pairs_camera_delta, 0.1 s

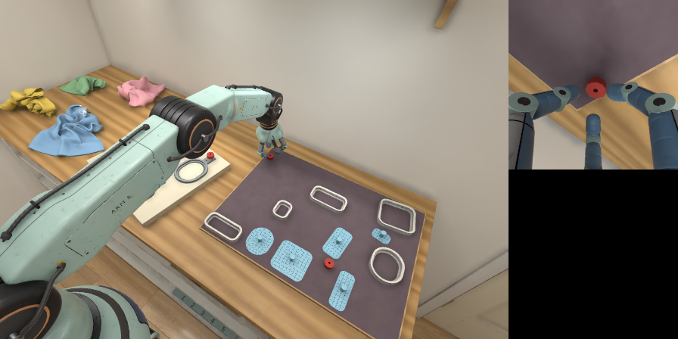R 63 -73 1000, 9 53 85, -96 -16 21, 36, tips 0 -26 146, 22 13 146, -23 13 146. Base. Camera 1551, 4 -69 -72

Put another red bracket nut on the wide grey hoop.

position x=+0 y=+2 z=+9 rotation rx=+0.0 ry=+0.0 rz=+0.1 grip=+1 thumb thumb_x=+0 thumb_y=+0 thumb_z=+0 index index_x=+0 index_y=+0 index_z=+0 middle middle_x=+0 middle_y=+0 middle_z=+0
